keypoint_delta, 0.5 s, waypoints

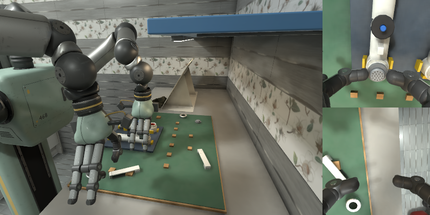R -129 287 328, 19 97 -11, -22 -7 -97, 44, tips 0 -32 129, 23 103 129, 0 30 131, -23 98 133. L -67 337 568, 0 100 1, 20 -1 98, 23, tips 0 23 129, 23 -82 143, 0 -18 130, -23 -82 143. Base. Camera 397, -1 37 93, 100 2 0

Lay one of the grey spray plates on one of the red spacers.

R500500500501500504499500496t500499500i500499501m500500500r500504496 L500500499501500506499501497t500501500i500500500m500499500r500500500 B500500500
